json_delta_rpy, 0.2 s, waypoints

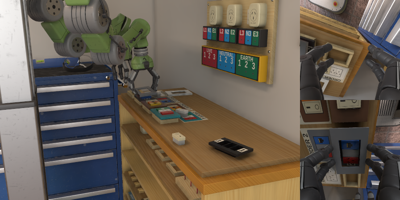R 374 200 75, 8 4 -100, -100 1 -8, 69, tips 18 -42 147, 18 43 147, -18 43 147, -18 -42 147. L 322 366 97, 0 0 -100, -31 95 0, 75, tips 18 45 147, 18 -45 147, -18 -45 147, -18 45 147. Base. Camera -22 -1155 391, 29 92 -25, 95 -30 -2

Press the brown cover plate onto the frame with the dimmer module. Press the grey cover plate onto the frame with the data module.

{"right": {"position": {"x": -1.7, "y": 7.2, "z": -3.7}, "rotation": {"roll": 0.5, "pitch": 0.1, "yaw": 0.1}, "grip": 0.43, "thumb": {"thumb_x": 0.0, "thumb_y": 9.4, "thumb_z": -0.8}, "index": {"index_x": 0.0, "index_y": -14.4, "index_z": -1.2}, "middle": {"middle_x": 0.0, "middle_y": -13.5, "middle_z": -1.0}, "ring": {"ring_x": 0.0, "ring_y": 13.8, "ring_z": -1.1}}, "left": {"position": {"x": 0.1, "y": -0.7, "z": 0.0}, "rotation": {"roll": 0.1, "pitch": -0.2, "yaw": 0.0}, "thumb": {"thumb_x": 0.0, "thumb_y": -0.2, "thumb_z": 0.0}, "index": {"index_x": 0.0, "index_y": 0.3, "index_z": 0.0}, "middle": {"middle_x": 0.0, "middle_y": -0.6, "middle_z": -0.1}, "ring": {"ring_x": 0.0, "ring_y": -0.4, "ring_z": 0.0}}, "base": {"forward": 0.1, "left": -0.1, "turn_left": 0.0}}
